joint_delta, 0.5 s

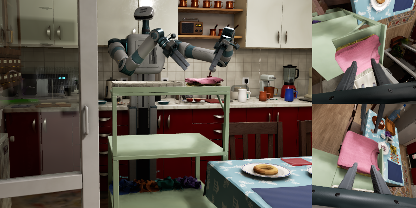R joints 67 -4 -27 70 -131 89 -56, 793 116 1276, 31 62 -72, 92 1 40, 41. L joints 72 39 -41 74 83 -87 110, 793 284 1277, 35 -50 -79, 92 0 40, 44. Torso joints 900. Base. Camera 2793 -467 1301, -97 20 -12, 20 98 1

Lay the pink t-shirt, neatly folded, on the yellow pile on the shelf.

R361554475758427403468503 L320621590746478704479501 B500500500
